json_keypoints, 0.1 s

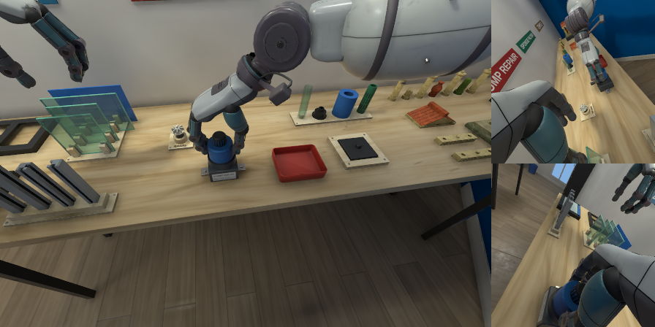R 579 86 939, 1 0 -100, 3 100 0, 49, tips 23 22 153, 31 93 155, 6 91 155. L 605 406 1086, 0 0 -100, -42 91 0, 61, tips 21 -17 153, 30 -99 155, 6 -99 154. Camera 246 5 1266, 65 4 -75, 7 -100 0
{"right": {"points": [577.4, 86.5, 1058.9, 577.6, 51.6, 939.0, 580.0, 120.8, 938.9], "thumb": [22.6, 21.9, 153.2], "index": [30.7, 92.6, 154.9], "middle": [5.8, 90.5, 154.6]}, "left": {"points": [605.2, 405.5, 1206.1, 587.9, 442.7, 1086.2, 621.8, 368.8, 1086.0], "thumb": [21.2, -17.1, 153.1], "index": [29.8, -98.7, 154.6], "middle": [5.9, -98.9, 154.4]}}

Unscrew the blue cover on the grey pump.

{"right": {"points": [579.0, 86.5, 1059.5, 586.8, 60.1, 939.5, 572.2, 112.8, 939.4], "thumb": [23.7, 65.7, 139.3], "index": [29.4, 62.0, 146.6], "middle": [6.5, 74.5, 149.4]}, "left": {"points": [605.1, 406.7, 1206.0, 587.7, 444.0, 1086.2, 621.7, 369.8, 1085.9], "thumb": [21.8, -16.3, 153.2], "index": [29.7, -98.9, 154.6], "middle": [6.0, -99.1, 154.5]}}
